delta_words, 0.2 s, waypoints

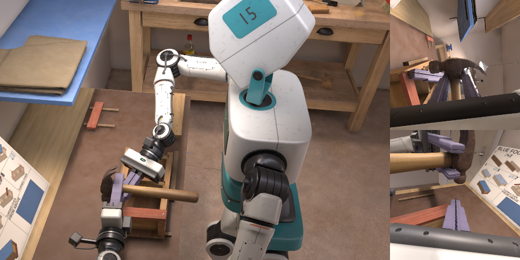R -169 1006 788, -49 39 -78, -84 0 54, 2. L -152 898 781, -2 0 100, 1 -100 0, 31. Base. Camera 1974, 4 66 75, 100 -6 0

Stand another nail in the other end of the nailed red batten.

R right 0 tipaway 0 open 12 L up 1 tipaway 0 close 31 B500500500
